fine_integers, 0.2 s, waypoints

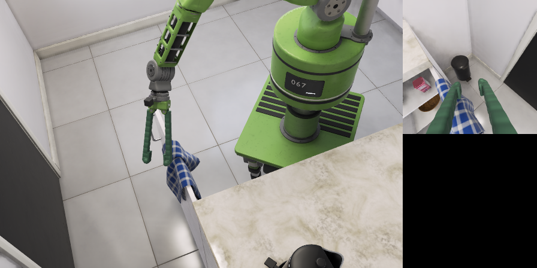R 670 -399 919, 63 15 -76, 23 -97 0, 53. Camera 1267 141 2095, -52 -30 -80, -41 91 -8
67045,-39938,91899,-28576,-3303,-10488,5266

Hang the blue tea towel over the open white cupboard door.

65855,-39691,96800,-28552,-3323,-10445,7510
